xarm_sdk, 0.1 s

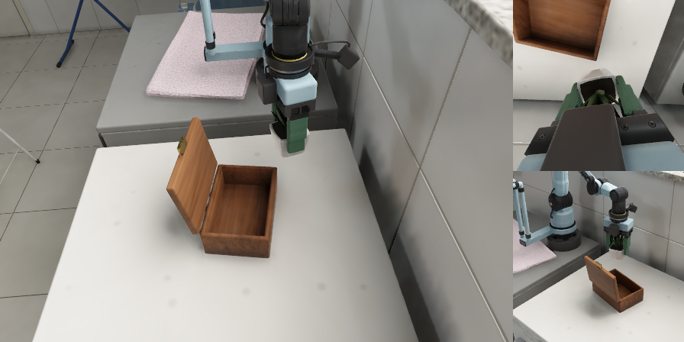R 352 -40 130, -1 0 -100, -97 -24 1, 57. Camera 848 -103 555, -69 1 -72, 6 100 -5
arm.set_servo_cartesian([352.4, -40.2, 129.9, 179.6, 0.0, -76.2])
arm.set_gripper_position(518)

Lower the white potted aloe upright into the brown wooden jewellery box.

arm.set_servo_cartesian([369.7, -56.5, 128.9, 180.1, 0.2, -85.1])
arm.set_gripper_position(431)
